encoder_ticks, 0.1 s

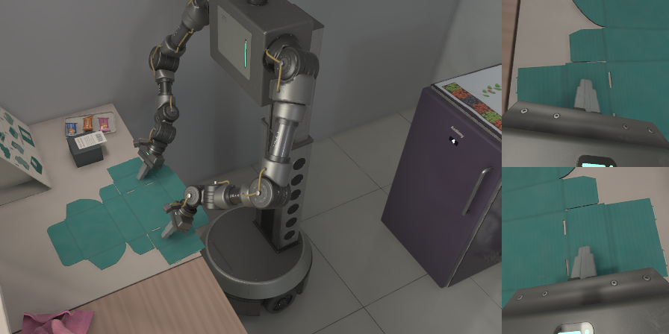R joints 24 30 -86 87 15 -50 68, 454 -169 18, 59 8 -80, 13 -99 0, 0. L joints 27 27 -83 82 8 -47 67, 486 149 18, 59 -12 -80, -21 -98 -1, 0. Torso joints 909. Base. Camera 854 1274 1457, -39 -61 -69, -86 51 3
2326,2392,1071,3038,2218,1474,2819,0,2353,2358,1106,2982,2135,1518,2813,0,909,0,0,2048

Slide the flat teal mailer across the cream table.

2317,2393,1057,3044,2243,1470,2810,0,2348,2357,1101,2980,2142,1520,2812,0,908,0,0,2048
